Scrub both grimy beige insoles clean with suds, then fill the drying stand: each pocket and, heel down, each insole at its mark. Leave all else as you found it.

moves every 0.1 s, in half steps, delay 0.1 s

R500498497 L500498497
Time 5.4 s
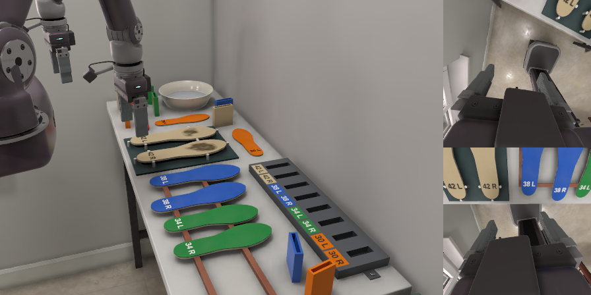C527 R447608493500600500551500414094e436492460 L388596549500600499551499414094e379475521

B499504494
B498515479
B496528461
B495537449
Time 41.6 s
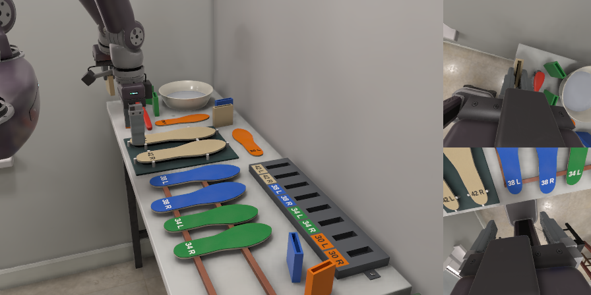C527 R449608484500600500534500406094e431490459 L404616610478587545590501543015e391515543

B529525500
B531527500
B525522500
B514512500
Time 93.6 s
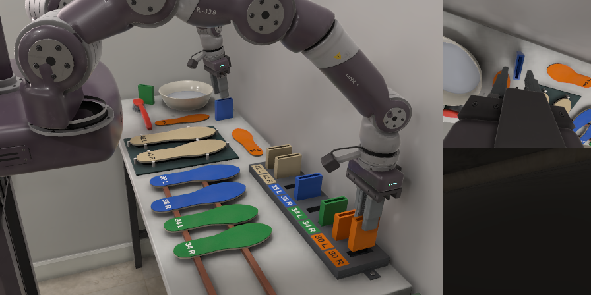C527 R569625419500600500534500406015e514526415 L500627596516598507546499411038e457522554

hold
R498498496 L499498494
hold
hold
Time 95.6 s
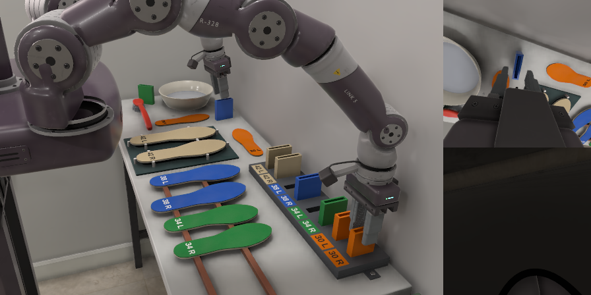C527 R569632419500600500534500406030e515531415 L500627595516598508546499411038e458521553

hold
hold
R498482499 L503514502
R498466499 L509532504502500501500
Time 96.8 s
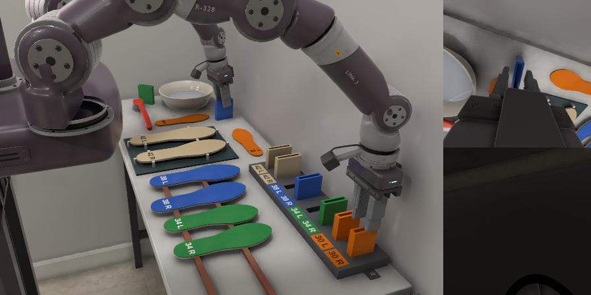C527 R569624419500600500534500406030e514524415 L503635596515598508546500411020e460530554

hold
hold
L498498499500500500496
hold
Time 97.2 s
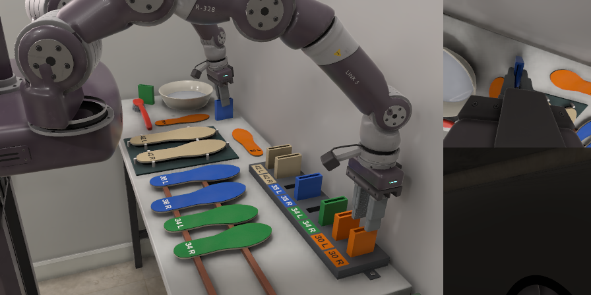C527 R569624419500600500534500406030e514524415 L503635596515598508546500411015e460530554

hold
L503480482
L512464461
L524462433500502500500
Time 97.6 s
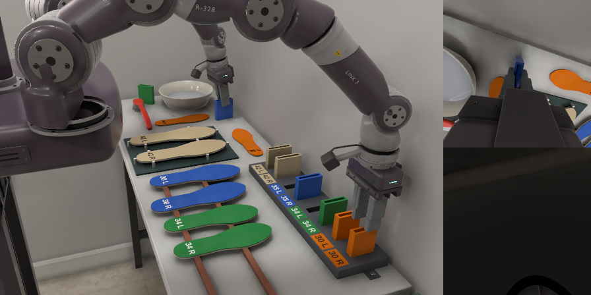C527 R569624419500600500534500406030e514524415 L503634595515599508546500411015e460528554

L533470407
L539474394500504500500
L538474391
L538474391
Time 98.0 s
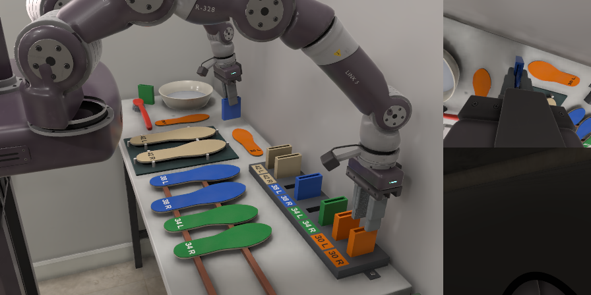C527 R569624419500600500534500406030e514524415 L510628578515598509544501410015e464518544

L538474391497504500500
L540474392
L539474394498504499500e517482435
L537474392e515486434
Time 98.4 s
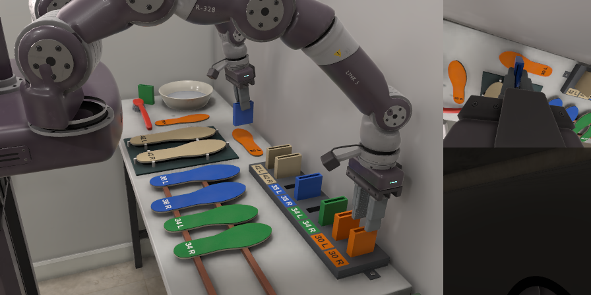C527 R569624419500600500534500406030e514524415 L518622556515599508543501410015e470512530

L538474391498502499500e514486435
L540472392497504500500e516488437
L539474394
L539474394498504499500
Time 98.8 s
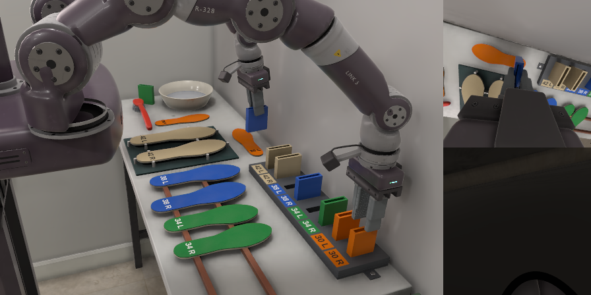C527 R569624419500600500534500406030e513525415 L526617533516598508541501409015e472508516

L539474394
L537474392498502499500
L537474392498502499500
L539474394498504499500
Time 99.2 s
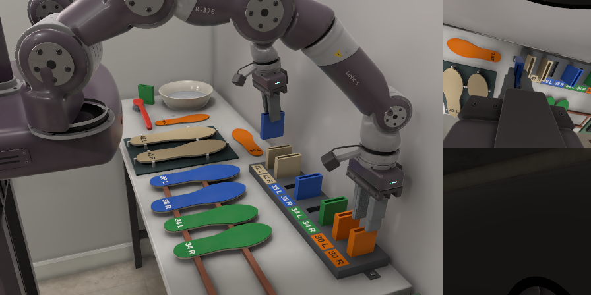C527 R569624419500600500534500406030e513525415 L535612511516598507539501408015e475507503

L539476394
L538486395498504499500
L534502403
L521546436498504499500
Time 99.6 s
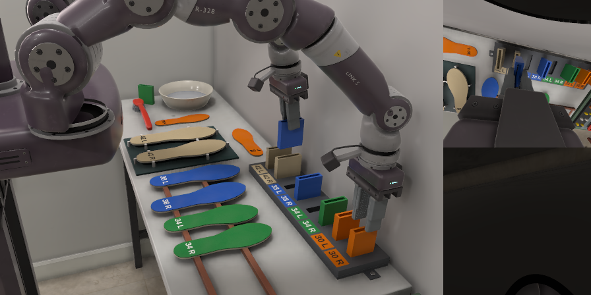C527 R569624419500600500534500406030e513525415 L543608489516598507537501407015e478510491

L509584472
L502588494498504499500
L499568502
L498536503
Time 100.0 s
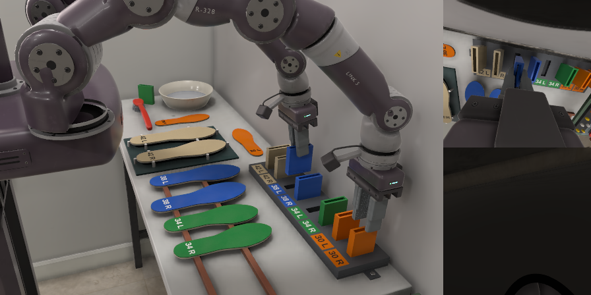C527 R569624419500600500534500406030e513525415 L547622480516599506535500406015e482523486

hold
hold
hold
hold
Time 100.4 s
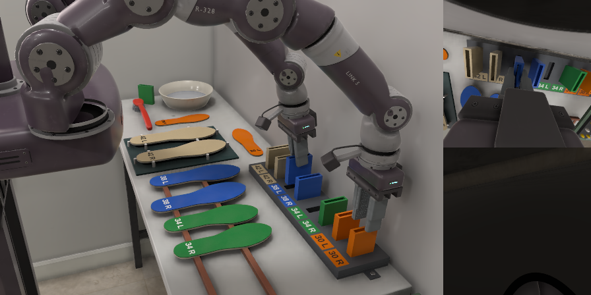C527 R569624419500600500534500406030e513525415 L547627480517598506534500406015e483526486

hold
L498498503
L496498505
hold
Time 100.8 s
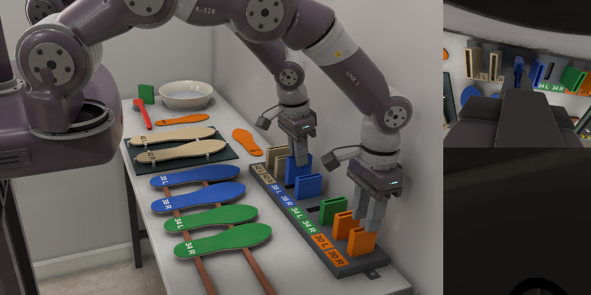C527 R569624419500600500534500406030e513525415 L547627480517598506534500406015e483527486

hold
hold
L497502500502500501500
L497506500
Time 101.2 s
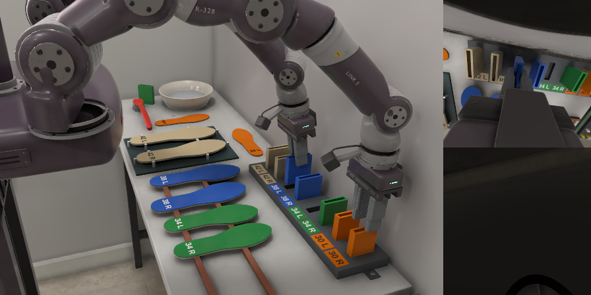C527 R569624419500600500534500406030e513525415 L547627481517598506534500406015e483526486

L497508500503500500500
L497508500
L497510500500500500500
L499512502
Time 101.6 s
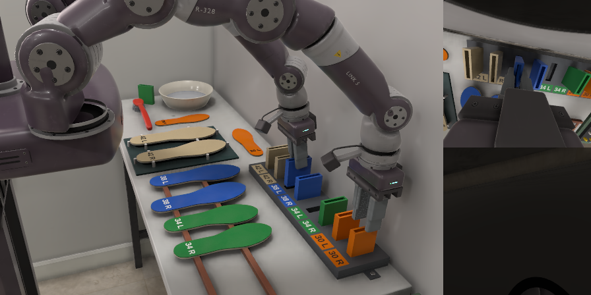C527 R569624419500600500534500406030e513525415 L547628480516598508534502406015e483528485

L498514503
L496514502
L497512500
L497510500
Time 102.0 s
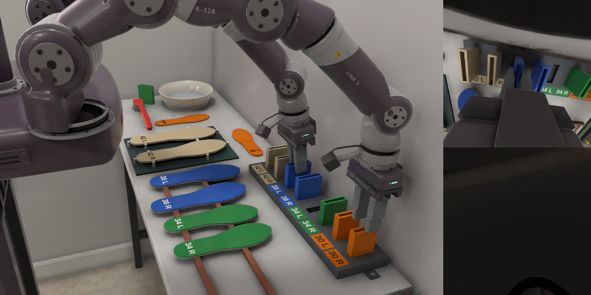C527 R569624419500600500534500406030e513525415 L547632480516598507534501406015e484531486

hold
hold
hold
hold
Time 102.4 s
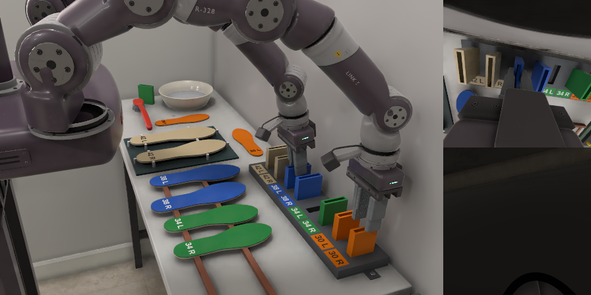C527 R569624419500600500534500406030e513525415 L547633480516598507534501406015e484532486

L496500502500500500515
hold
L499500502
hold
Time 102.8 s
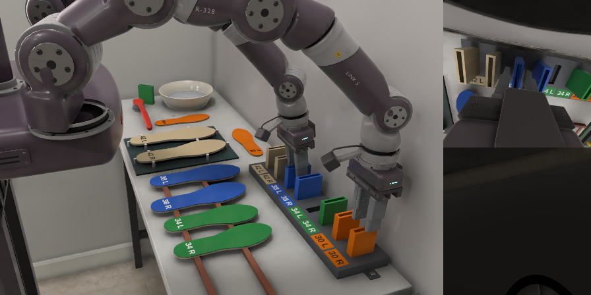C527 R569624419500600500534500406030e513525415 L547634480516599507534502406030e484533486

hold
hold
L496472502500498500500
L494446505501494498508
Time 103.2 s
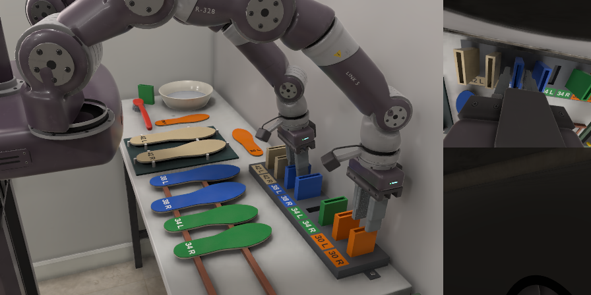C527 R569624419500600500534500406030e513525415 L547634480516598507534502406030e484533486

L485436519500482497500
L471448538501470498500
L455470562501464498500
L442490579501462498500
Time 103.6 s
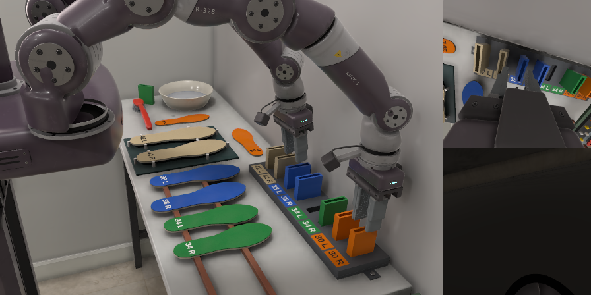C527 R569624419500600500534500406030e513525415 L544623484516598510545501411038e481522487

L436500587501462498500
L434502586501462498500
L434504586503462500500
L433504587503462500500
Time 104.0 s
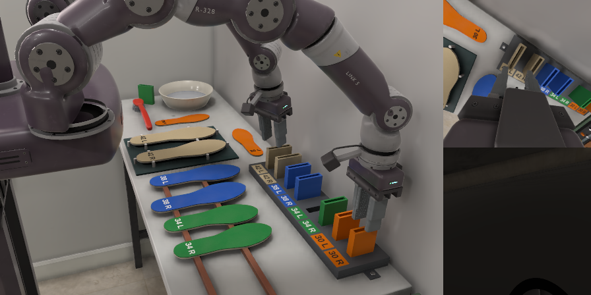C527 R569624419500600500534500406030e513525415 L533622499515598514565501424038e477513495

L435502589503462500500
L435502589503460500500
L436502587504460498500
L433502587504460498500
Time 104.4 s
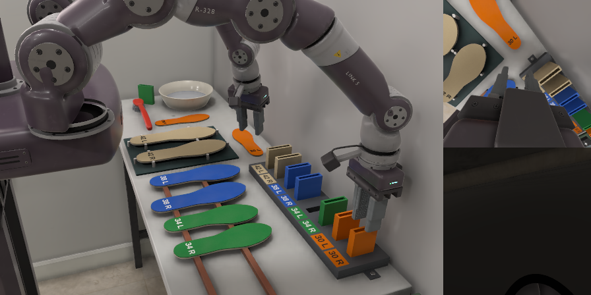C527 R569624419500600500534500406030e513525415 L518623519510598519585501448038e472509504

L433502587503462500500
L433502587503462500500
L436502587504462501500
L434502586504462501500
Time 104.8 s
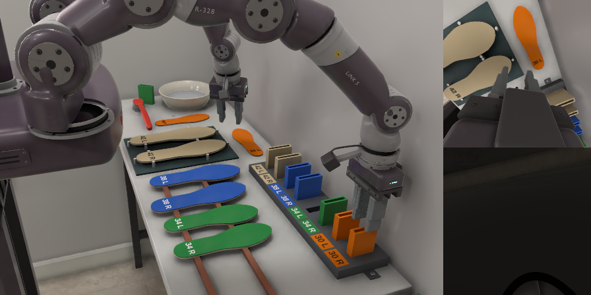C527 R569624419500600500534500406030e513525415 L505623537506597523596501474038e466508514

L433502587504460501500
L433502587506460499500
L433502587504462501500
L434502586504462501500
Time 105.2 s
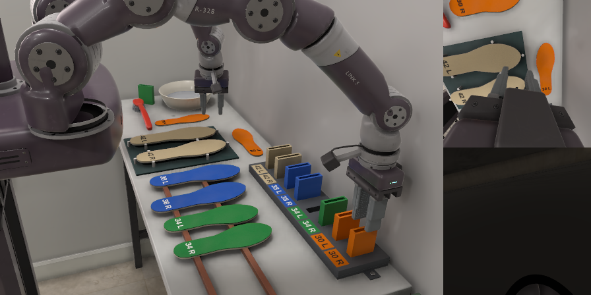C527 R569624419500600500534500406030e514525415 L491624555499597526600501502038e460508524

L434502586504462501500
L434502586504460501500
L433500584504460501500
L433502584504462501500
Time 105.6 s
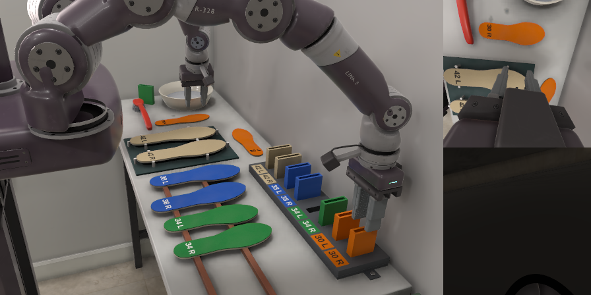C527 R569624419500600500534500406030e513525415 L478625572491596526596501529038e454510534

L433500584504462501500
L433502584503462502500
L434502586503462502500
L434500586503462502500
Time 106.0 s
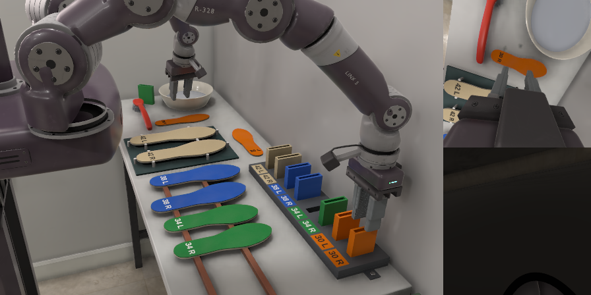C527 R569624419500600500534500406030e513525415 L464626589484596524584501554038e448513545

L434500583503462502500
L432502582505462504500
L434502583505462504500
L434500583503460502500
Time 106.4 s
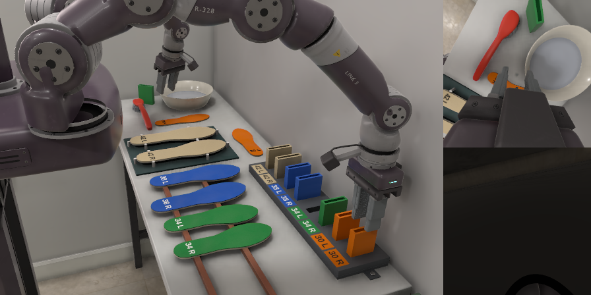C527 R569624419500600500534500406030e513525415 L450626607476595520566501575038e442519555

L434500583503462502500
L438500578503464502500
L447500563503470502500
L460500545503478502500
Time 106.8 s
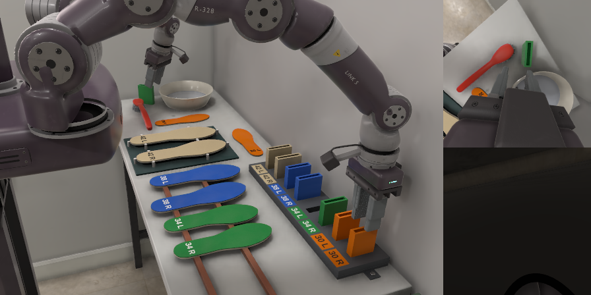C527 R569624419500600500534500406030e513525415 L437627624470594513543501590038e435529566

L479500524504488501500
L491498508
hold
L500496497500500500500
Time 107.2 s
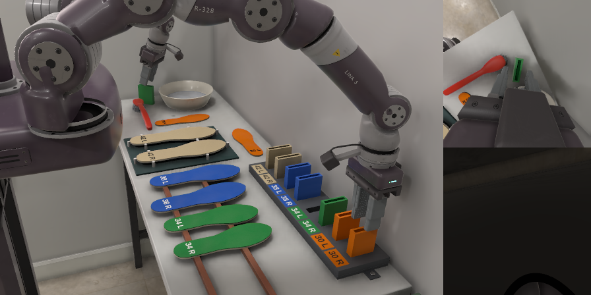C527 R569623419500600500534500406030e514525415 L432627630468594511533500595038e433534569

L500498497
hold
hold
hold
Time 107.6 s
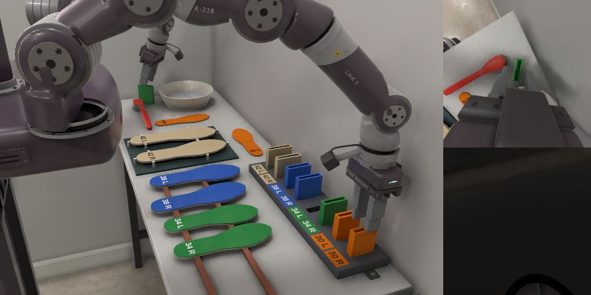C527 R569624419500600500534500406030e514525415 L432627630468594511533500595038e433534569

L501496496
hold
hold
L498498496
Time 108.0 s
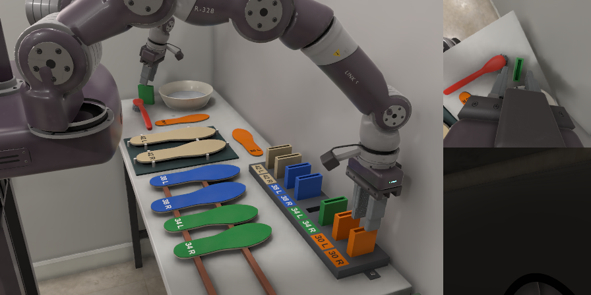C527 R569624419500600500534500406030e514525415 L432627630468594511533500595038e433534569

hold
hold
Re502504501 L496514502e503508510
L494530505e502522514
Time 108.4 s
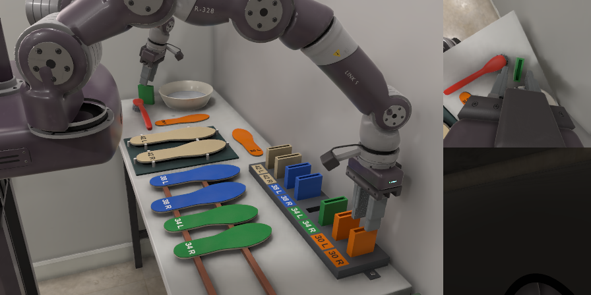C527 R569624419500600500534500406030e514525415 L432627630468594511533500595038e433534569

L489538504e497528513
Re500500500 L488532503e497530508
L492516501
L496504499
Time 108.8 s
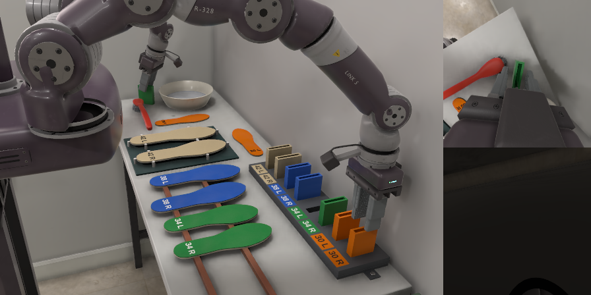C527 R569623419501600500534500406030e513525415 L430635631468594511533500595038e432539572

hold
L500498497500502500474
hold
hold
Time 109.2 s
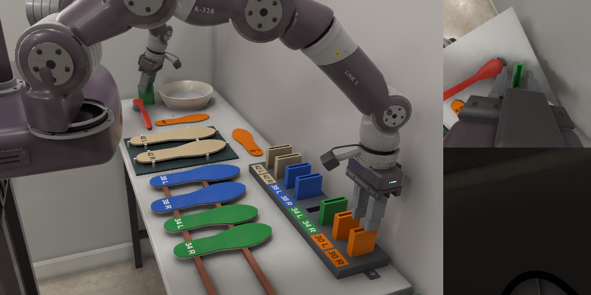C527 R569624419500600500534500406030e513525415 L430635631468594511533500594032e432539572

hold
hold
L498498499500498500496
hold
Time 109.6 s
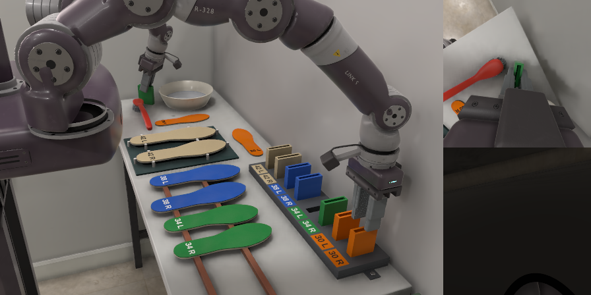C527 R569624419500600500534500406030e514525415 L430635631468594511533500594015e432539572

hold
hold
L500470497502504501500
L500438497502510501500
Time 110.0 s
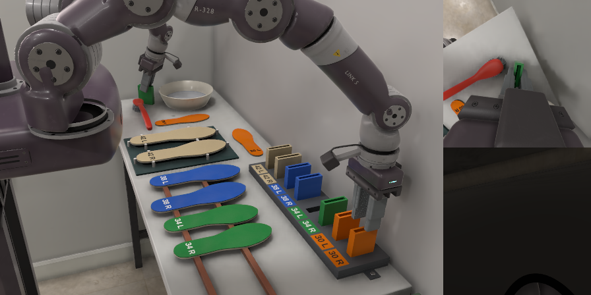C527 R569624419500600500534500406030e514525415 L430635631468594511533500595015e432540572

L500408497500520500500
L500396493500528500500
L515410471500532500500
L531436443497536500500
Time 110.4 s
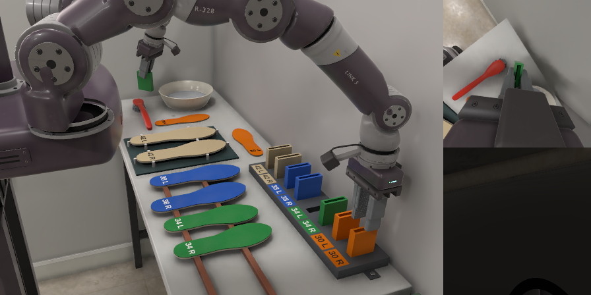C527 R569624419500600500534500406030e514525415 L430619631469594516545499589015e431524568

L545468421497536500500
L553492407499532502500
L555504401500532500500
L555506399498532499500
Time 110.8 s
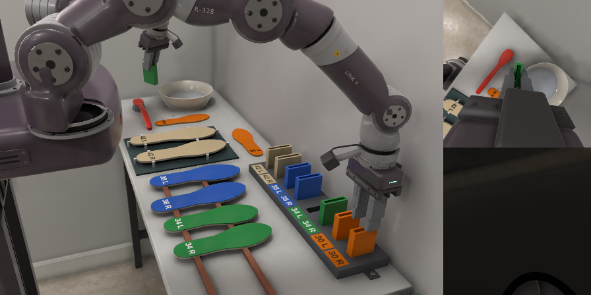C527 R569624419500600500534500406030e514525415 L439612617474594523566500575015e435508558

L555506399498532499500
L555506399498532499500
L557506400498532499500
L557506400497532500500
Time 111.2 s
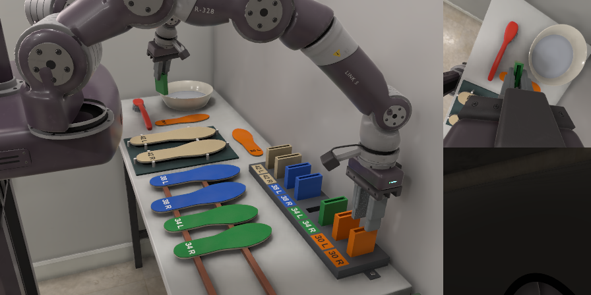C527 R569624419500600500534500406030e514525415 L451613597480594529581499558015e440502545

L557506400497532500500
L557508400498532499500
L555508399498532499500
L555506399498532499500
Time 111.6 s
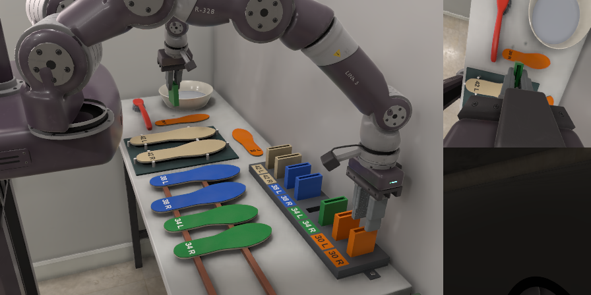C527 R569624419500600500534500406030e514525415 L463614576487594533592500538015e445500533

L555506399498532499500
L557508400498532499500
L557508400498532499500
L555506399497532500500e529502446
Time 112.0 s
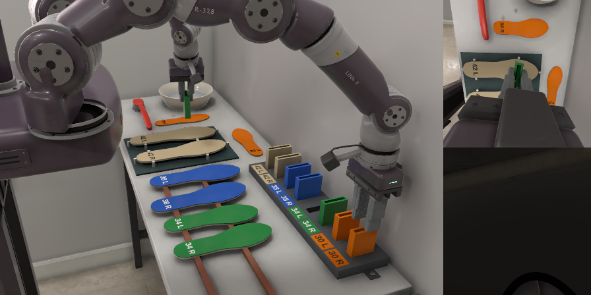C527 R569624419500600500534500406030e514525415 L474616558494594535598500519015e449500520

L555506399497532500500e529504446
L558506398498534499500e527506445
L558508398498534499500e525510444
L555506399498532499500e527510445
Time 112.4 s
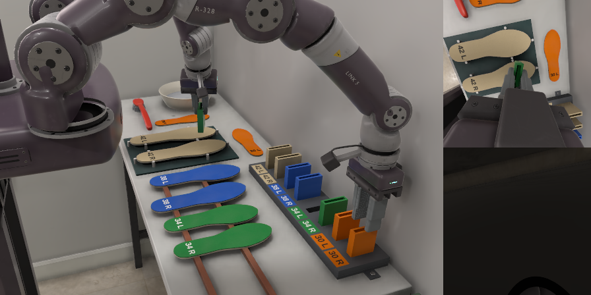C527 R569624419500600500534500406030e514525415 L487617535502594535600500493015e454501508

L555506399498532499500e527512445
L557506400498532499500e526510447
L555506399497532500500
L556506397497534500500
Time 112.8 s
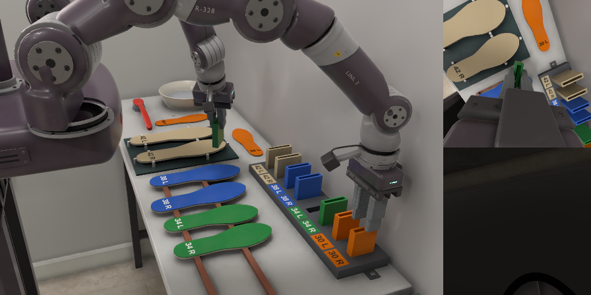C527 R569624419500600500534500406030e514525415 L499619514510594534595500470015e460504496

L556506397498534499500
L555506399498532499500
L555504399498532499500
L556504397497534498500
